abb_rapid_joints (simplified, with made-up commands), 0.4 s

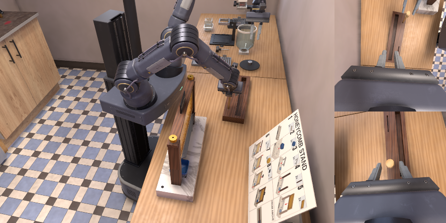R joints -18 55 9 97 20 30 85, 426 118 150, -11 58 -81, 98 19 0, 50. L joints 21 17 -4 83 6 76 -102, 454 370 338, 9 -38 -92, -97 -26 1, 22. Torso joints 577. Base. Camera 696 -938 981, -39 64 -66, 88 47 -6
T_ROB_R: MoveAbsJ [-17.7,55.4,8.6,96.6,19.8,29.9,85.4], v10, fine, tool0;
T_ROB_R: g_MoveTo 50.2;
T_ROB_L: MoveAbsJ [21.5,17.0,-3.9,82.7,5.6,76.3,-102.0], v10, fine, tool0;
T_ROB_L: g_MoveTo 22.0;
Set_torso [577.0];
Set_base [0.0,0.0,0.0];

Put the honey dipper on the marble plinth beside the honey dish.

T_ROB_R: MoveAbsJ [-18.2,58.2,8.9,95.7,20.2,27.8,85.1], v50, fine, tool0;
